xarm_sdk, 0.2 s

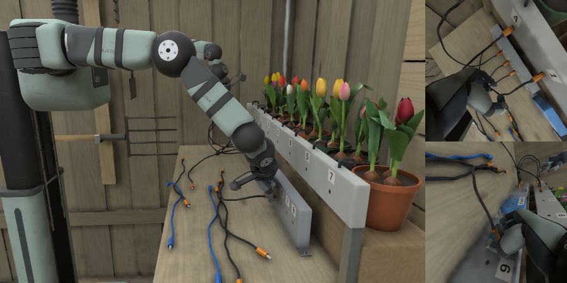R 601 -179 845, 41 2 -91, -3 100 0, 1, tips 16 29 90, 16 48 91, 5 38 52, -9 37 46. L 553 221 984, 30 -70 -65, 9 -66 75, 12, tips 14 -22 90, 14 -57 91, 6 -37 63, -8 -34 55. Base. Camera 405 -891 1198, 5 96 -26, 100 -6 -1
right.set_servo_cartesian([600.8, -179.0, 844.8, 179.7, 24.2, -178.4])
right.set_gripper_position(15)
right.move_thumb(15.9, 28.9, 89.6)
right.move_index(16.0, 48.0, 91.3)
right.move_middle(5.1, 37.9, 52.5)
right.move_ring(-8.6, 36.8, 46.5)
left.set_servo_cartesian([552.6, 221.0, 983.8, 131.1, -7.5, 16.5])
left.set_gripper_position(127)
left.move_thumb(13.9, -22.3, 90.3)
left.move_index(14.2, -57.2, 91.3)
left.move_middle(5.6, -36.7, 62.7)
left.move_ring(-8.3, -33.5, 55.1)
base.move(0.0, 0.0, 0.0)

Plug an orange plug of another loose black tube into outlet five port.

right.set_servo_cartesian([606.8, -179.0, 846.1, 179.8, 24.6, -178.4])
right.set_gripper_position(0)
right.move_thumb(17.9, 53.0, 74.1)
right.move_index(21.0, 25.0, 71.8)
right.move_middle(5.2, 37.8, 52.1)
right.move_ring(-8.6, 36.0, 46.1)
left.set_servo_cartesian([553.6, 220.9, 983.0, 131.2, -7.4, 16.5])
left.set_gripper_position(128)
left.move_thumb(13.8, -22.4, 90.3)
left.move_index(14.5, -57.7, 91.3)
left.move_middle(5.6, -36.7, 62.8)
left.move_ring(-8.3, -33.8, 55.0)
base.move(0.2, 0.0, 0.0)
